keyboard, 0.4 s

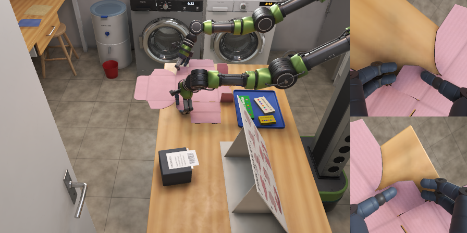R 27 1019 1453, -21 98 5, 46 5 88, 40, tips 0 -29 129, 12 28 130, -12 28 131. L 21 1018 1116, -21 98 -5, -45 -5 89, 40, tips 0 29 129, 12 -28 130, -12 -29 131. Base. Camera 1025, 0 69 72, 100 0 0

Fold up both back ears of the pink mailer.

R> s4 x1 middle 0 -2 -1 L> f1 w4 x1 middle 0 3 -1
